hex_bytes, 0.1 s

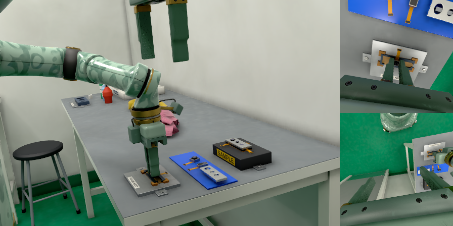R -14 30 521, 0 100 0, -42 0 91, 110. L -70 317 767, 1 100 0, 37 -1 -93, 13. Camera 344, -2 23 97, 100 10 0

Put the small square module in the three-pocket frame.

80080080080080080000080680280480E803800CA2
